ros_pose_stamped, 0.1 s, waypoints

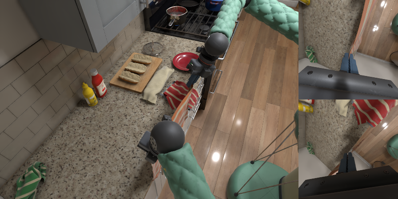R 679 19 726, 36 26 -89, -68 -58 -44, 2. L 736 391 728, 33 -10 -94, -93 14 -34, 2. Base. Camera 594 642 1366, 28 -58 -76, -94 -34 -8
right_pose: {position: {x: 0.6786, y: 0.0193, z: 0.7258}, orientation: {x: -0.882, y: 0.412, z: -0.114, w: 0.199}}
right_gripper: {position: 0.0018}
left_pose: {position: {x: 0.7364, y: 0.3905, z: 0.7280}, orientation: {x: -0.640, y: 0.748, z: -0.148, w: 0.095}}
left_gripper: {position: 0.0019}
base: {forward: 0.0000, left: 0.0000, turn_left: 0.000}

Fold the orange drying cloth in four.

right_pose: {position: {x: 0.6786, y: 0.0194, z: 0.7255}, orientation: {x: -0.881, y: 0.414, z: -0.109, w: 0.200}}
right_gripper: {position: 0.0000}
left_pose: {position: {x: 0.7361, y: 0.3914, z: 0.7289}, orientation: {x: -0.640, y: 0.747, z: -0.149, w: 0.096}}
left_gripper: {position: 0.0000}
base: {forward: -0.0004, left: 0.0001, turn_left: 0.000}
